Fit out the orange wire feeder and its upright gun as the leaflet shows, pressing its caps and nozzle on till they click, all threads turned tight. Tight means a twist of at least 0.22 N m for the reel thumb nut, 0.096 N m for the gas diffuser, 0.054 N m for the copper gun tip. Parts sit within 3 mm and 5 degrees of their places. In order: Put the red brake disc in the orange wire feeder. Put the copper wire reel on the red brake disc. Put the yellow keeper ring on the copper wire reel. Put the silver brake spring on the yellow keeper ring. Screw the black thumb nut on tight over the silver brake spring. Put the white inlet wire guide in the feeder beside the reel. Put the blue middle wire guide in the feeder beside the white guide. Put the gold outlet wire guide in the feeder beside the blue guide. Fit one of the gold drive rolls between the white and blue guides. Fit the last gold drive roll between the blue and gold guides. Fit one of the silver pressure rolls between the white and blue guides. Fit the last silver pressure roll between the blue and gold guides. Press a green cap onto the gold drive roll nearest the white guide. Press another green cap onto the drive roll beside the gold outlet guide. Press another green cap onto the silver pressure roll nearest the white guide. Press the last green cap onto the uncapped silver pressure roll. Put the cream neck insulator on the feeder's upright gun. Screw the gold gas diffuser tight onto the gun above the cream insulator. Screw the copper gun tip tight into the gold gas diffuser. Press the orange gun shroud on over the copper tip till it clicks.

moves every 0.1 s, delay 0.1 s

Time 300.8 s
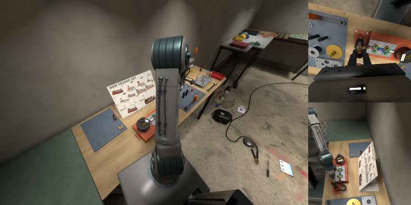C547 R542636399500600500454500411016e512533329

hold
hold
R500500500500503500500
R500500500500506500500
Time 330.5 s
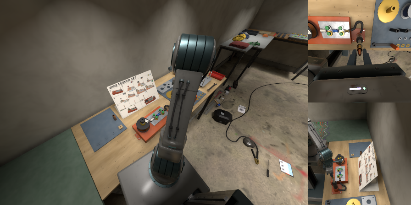C547 R542627399500600500557500582018e526530322

R500500500500445500500
R500500500500445500500
R499500500500458500500
R500500500500478500500
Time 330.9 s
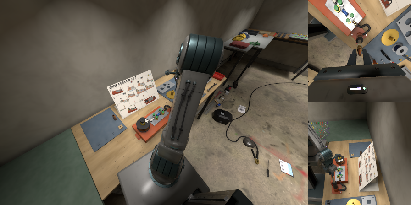C547 R542627399500600500484500599018e530530320

hold
R500500500500500500489
hold
hold
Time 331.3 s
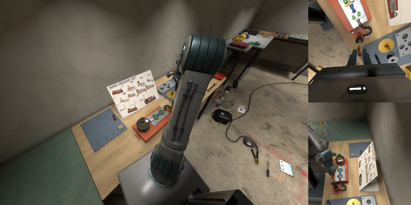C547 R542627399500600500465500594013e531530320

hold
hold
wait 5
R500501500500507500500
R500502500500517500500
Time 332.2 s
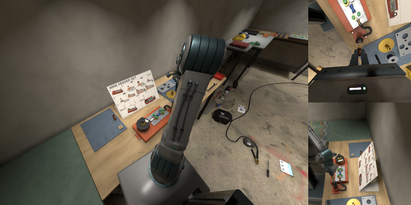C547 R542627399500600500466500594008e531530320

R500502500500533500500
R500502500500547500500
R500502500500554500500
R500502500500556500500
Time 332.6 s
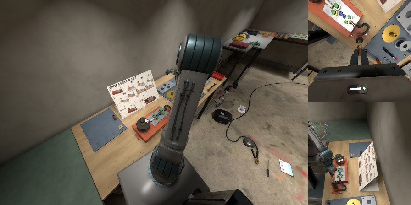C547 R542628399500600500515500599008e529530321

R500502500500556500500
R500502500500556500500
R500502500500556500500
R500502500500556500500
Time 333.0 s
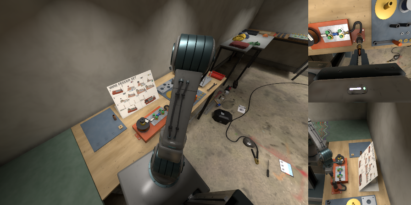C547 R542628399500600500579500561008e525530322

R500502500500556500500
R500502500500556500500
R500502500500556500500
R500502500500556500500
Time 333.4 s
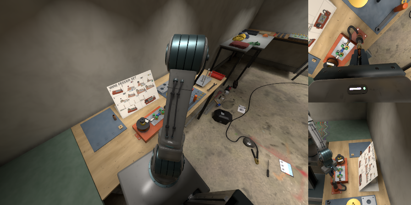C547 R542628399500600500599500488008e522530323

R500502500500556500500
R500502500500556500500
R500502500500556500500
R500502500500556500500e494500503
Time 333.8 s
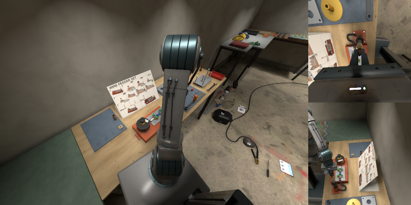C547 R542628399500600500563500422008e518530324

R500502500500556500500
R500502500500556500500
R500502500500556500500
R499502500500556500500
